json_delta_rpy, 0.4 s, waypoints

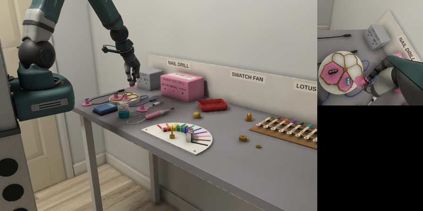R 462 169 903, -15 -19 -97, 83 51 -23, 0, tips 16 37 124, 17 57 125, 6 45 63. Base. Camera -68 -1092 1273, 44 84 -34, 88 -48 -5

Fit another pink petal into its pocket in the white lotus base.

{"arm": {"position": {"x": -32.1, "y": 86.9, "z": -11.7}, "rotation": {"roll": 12.0, "pitch": -0.6, "yaw": -9.3}, "thumb": {"thumb_x": 0.9, "thumb_y": 7.6, "thumb_z": -2.2}, "index": {"index_x": 0.6, "index_y": -7.9, "index_z": -2.9}, "middle": {"middle_x": 0.0, "middle_y": 0.0, "middle_z": -0.1}}}
